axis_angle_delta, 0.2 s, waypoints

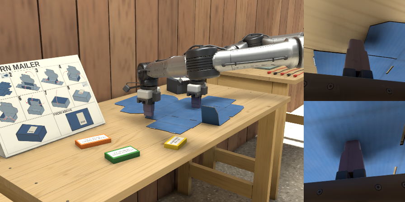R 580 -12 15, 0 0 -100, -2 -100 0, 0. L 668 253 33, 0 0 -100, -2 -100 0, 0. Camera -55 1379 451, 51 -82 -26, -85 -53 0

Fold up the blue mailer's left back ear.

right position: 0.0 -0.1 -1.0; rotation: -0.55 -0.81 -0.19 0.2
left position: 0.0 0.1 -0.3; rotation: 0.88 -0.45 0.11 0.1; gripper: 0.0
